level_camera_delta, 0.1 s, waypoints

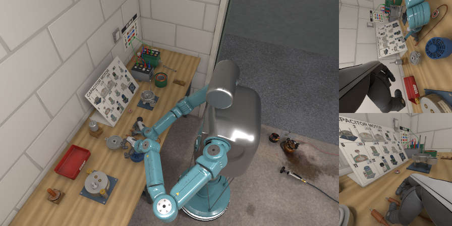R -231 1316 870, -70 71 5, 6 0 100, 14, tips 17 27 106, 17 68 107, 6 43 74. L -227 1086 582, -66 70 -25, 35 0 -94, 14, tips 17 -26 107, 17 -68 108, 6 -44 75. Base. Camera 1323, 1 79 61, 100 -2 0

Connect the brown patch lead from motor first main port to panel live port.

R499506501500499499501t500499499i499500500m500500499 L500500501499500500501t500500500i500500500m500500499 B500500500
